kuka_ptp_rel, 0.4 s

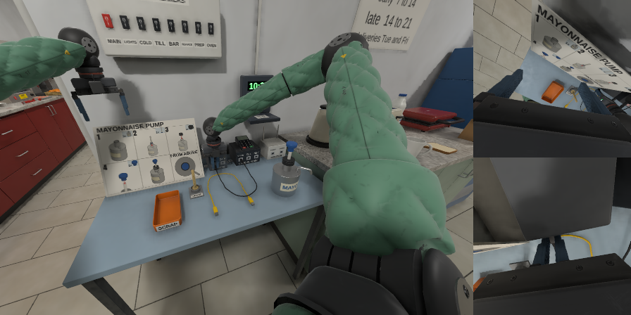R joints -40 131 23 111 -69 56 -122, 721 -415 49, 4 -1 -100, -34 -94 0, 11. L joints 102 11 -76 68 -85 109 -121, 883 -73 335, 0 0 -100, 0 -100 0, 110. Torso joints 509. Camera 133 -63 493, 66 -56 -50, -64 -77 0

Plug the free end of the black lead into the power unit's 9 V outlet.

R: PTP_REL {A1 -0.71, A2 0.23, A3 0.40, A4 -1.16, A5 0.81, A6 0.41, A7 -1.00}
R: GRIP(0.4)
L: PTP_REL {A1 -0.02, A2 -0.07, A3 -0.03, A4 -0.14, A5 -0.02, A6 -0.01, A7 -0.07}
